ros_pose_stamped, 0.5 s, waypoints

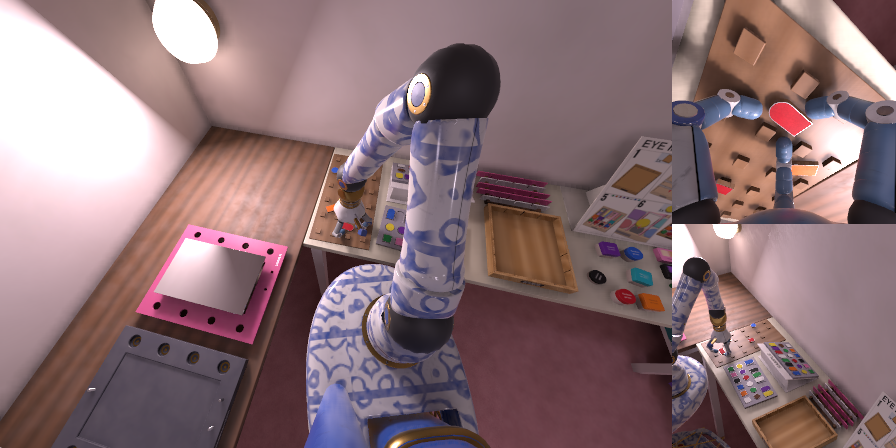R 392 70 6, 0 -1 -100, 23 97 -1, 45, tips 0 -31 132, 26 15 132, -27 15 132. Base. Camera 6 145 720, 49 -4 -87, -9 -100 0
pose: {position: {x: 0.3919, y: 0.0701, z: 0.0061}, orientation: {x: 0.114, y: 0.994, z: -0.003, w: 0.002}}
gripper: {position: 0.0454}
thumb: {thumb_x: 0.0000, thumb_y: -0.0310, thumb_z: 0.1321}
index: {index_x: 0.0264, index_y: 0.0151, index_z: 0.1324}
middle: {middle_x: -0.0265, middle_y: 0.0153, middle_z: 0.1325}
base: {forward: 0.0000, left: 0.0000, turn_left: 0.000}

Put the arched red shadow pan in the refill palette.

pose: {position: {x: 0.3917, y: 0.0700, z: 0.0061}, orientation: {x: 0.121, y: 0.993, z: -0.002, w: -0.001}}
gripper: {position: 0.0359}
thumb: {thumb_x: 0.0000, thumb_y: -0.0270, thumb_z: 0.1320}
index: {index_x: 0.0224, index_y: 0.0131, index_z: 0.1324}
middle: {middle_x: -0.0225, middle_y: 0.0133, middle_z: 0.1325}
base: {forward: 0.0001, left: 0.0000, turn_left: 0.001}
